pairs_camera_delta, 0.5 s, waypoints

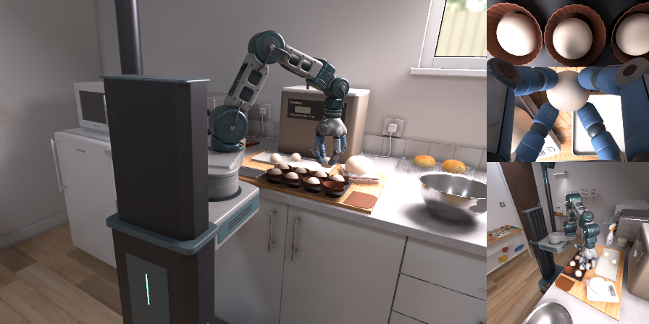R 314 -11 1140, -2 95 31, -23 -31 92, 36, tips 0 -27 157, 28 0 157, 0 28 157, -28 0 157. Base. Camera 1281, 2 -95 -31

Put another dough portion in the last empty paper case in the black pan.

position x=-9 y=+40 z=-118 rotation rx=-0.3 ry=+0.0 rz=+0.1 grip=-15 thumb thumb_x=+0 thumb_y=+2 thumb_z=-1 index index_x=-4 index_y=+0 index_z=-1 middle middle_x=+0 middle_y=-4 middle_z=-1 ring ring_x=+4 ring_y=+0 ring_z=-1
